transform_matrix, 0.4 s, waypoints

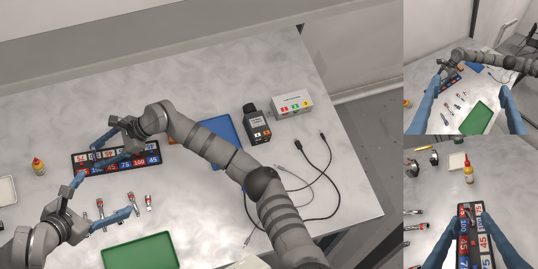R 654 102 901, 7 73 -68, 100 -8 1, 45. L 400 140 1243, 46 -70 -54, -83 -55 0, 124. Camera -167 212 2703, 39 -21 -89, -34 -94 7
right matrix: 0.043 0.997 0.065 0.654 0.674 -0.077 0.734 0.102 0.737 0.012 -0.675 0.901; gripper: 0.045
left matrix: 0.299 -0.834 0.464 0.400 -0.449 -0.552 -0.702 0.140 0.842 0.001 -0.539 1.243; gripper: 0.124

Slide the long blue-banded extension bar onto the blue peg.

right matrix: 0.043 0.997 0.066 0.654 0.674 -0.077 0.734 0.098 0.737 0.013 -0.676 0.903; gripper: 0.075
left matrix: 0.299 -0.834 0.464 0.399 -0.449 -0.552 -0.702 0.140 0.842 0.001 -0.539 1.243
